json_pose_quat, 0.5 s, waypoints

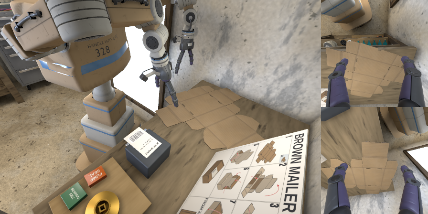R 406 -82 989, 17 19 -97, -76 65 0, 126, tips 0 -74 146, 0 74 147. L 422 185 998, 8 -3 -100, 34 94 0, 126, tips 0 75 146, 0 -74 147. Base. Camera 536 -583 1357, -22 73 -65, 94 34 7
{"right": {"position": [0.406, -0.082, 0.989], "rotation": [0.119, -0.414, 0.901, 0.053], "gripper": 0.126, "thumb": [0.000, -0.074, 0.146], "index": [0.000, 0.074, 0.147]}, "left": {"position": [0.422, 0.185, 0.998], "rotation": [0.040, 0.172, 0.984, -0.006], "gripper": 0.126, "thumb": [0.000, 0.075, 0.146], "index": [0.000, -0.074, 0.147]}, "base": [0.000, 0.000, 0.000]}

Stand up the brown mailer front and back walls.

{"right": {"position": [0.404, -0.084, 0.989], "rotation": [0.120, -0.414, 0.901, 0.054]}, "left": {"position": [0.420, 0.183, 0.999]}, "base": [0.011, 0.009, -0.002]}
